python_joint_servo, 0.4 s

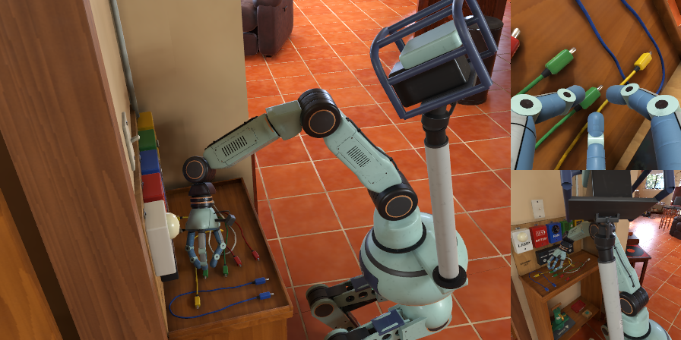R joints 6 18 87 41 64 -44, 560 92 35, 10 56 -82, 93 25 28, 25, tips 0 -21 147, 18 10 147, -18 10 147. Torso joints 19. Base. Camera 589 1074 966, -15 -82 -55, -98 21 -5
arm.servo_j([0.097, 0.312, 1.526, 0.710, 1.116, -0.776])
arm.gripper.move(0.025)
arm.move_thumb(0.000, -0.021, 0.147)
arm.move_index(0.018, 0.010, 0.147)
arm.move_middle(-0.018, 0.010, 0.147)
torso.move(0.019)
base.move(0.000, 0.000, 0.000)

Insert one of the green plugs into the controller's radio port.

arm.servo_j([0.095, 0.333, 1.541, 0.721, 1.087, -0.801])
